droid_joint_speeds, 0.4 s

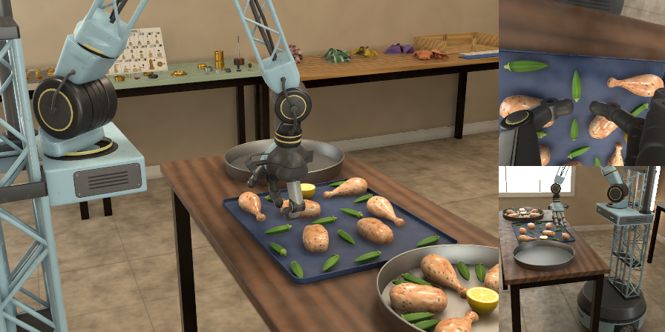R joints 47 31 24 133 -7 23 -107, 482 -150 58, 0 18 -98, 2 98 18, 25, tips 0 -25 158, 30 123 158, 0 23 160, -30 123 158. Torso joints 533. Base. Camera -92 -1344 604, 36 88 -31, 92 -39 -3

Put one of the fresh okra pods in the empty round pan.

[-0.22, 0.14, -0.24, 0.05, -0.20, -0.26, 0.10, 0.84, 0.000, 0.000, 0.000, 0.000, 0.000, 0.000, 0.000, 0.000, 0.000, 0.000, 0.000, 0.000, 0.001, 0.000, 0.000, 0.000]
